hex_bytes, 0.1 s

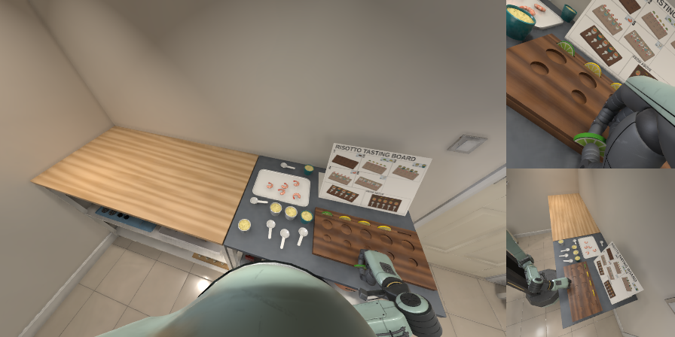R 429 761 171, 4 99 13, 29 -13 95, 0, tips 22 44 128, 25 66 130, 8 53 80, -13 50 72. Base. Camera 787, 0 73 68, 100 0 0

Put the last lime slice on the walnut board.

7FF83980880981B804FF78008008008017F37FF800800800800800800800800800
